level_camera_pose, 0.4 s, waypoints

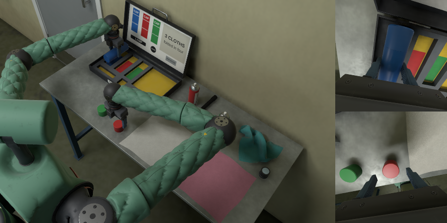R -200 1249 901, 0 100 0, 77 0 -64, 80. L -262 1254 1395, 0 100 1, 77 1 -64, 51. Base. Camera 1317, 3 79 61, 100 -3 0
R450812475500600500577500436080 L434814599500600501577501436051 B500500500

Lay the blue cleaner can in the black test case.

R450819476 L434817599500600500577500436043
